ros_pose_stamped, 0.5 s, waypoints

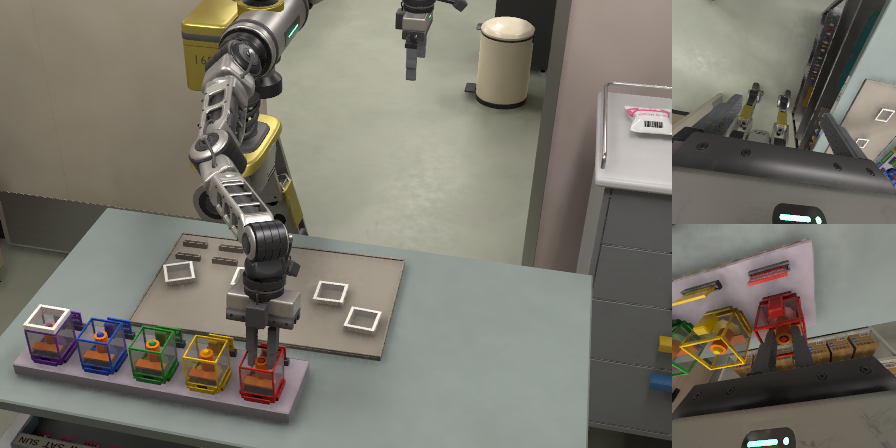R 282 -795 94, 0 -24 -97, 100 0 0, 21. L 400 -53 307, 0 0 -100, 0 -100 0, 110. Base. Camera 676 -1867 1123, -20 80 -56, 97 24 0
right_pose: {position: {x: 0.2819, y: -0.7953, z: 0.0936}, orientation: {x: 0.704, y: 0.701, z: -0.085, w: 0.083}}
right_gripper: {position: 0.0210}
left_pose: {position: {x: 0.3995, y: -0.0529, z: 0.3069}, orientation: {x: -1.000, y: 0.000, z: 0.000, w: 0.000}}
left_gripper: {position: 0.1100}
base: {forward: 0.0000, left: 0.0000, turn_left: 0.000}

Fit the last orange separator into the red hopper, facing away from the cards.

right_pose: {position: {x: 0.2818, y: -0.7952, z: 0.0873}, orientation: {x: 0.704, y: 0.700, z: -0.084, w: 0.083}}
right_gripper: {position: 0.0152}
left_pose: {position: {x: 0.3998, y: -0.0524, z: 0.3067}, orientation: {x: -1.000, y: -0.001, z: 0.000, w: 0.001}}
base: {forward: -0.0003, left: 0.0000, turn_left: 0.000}
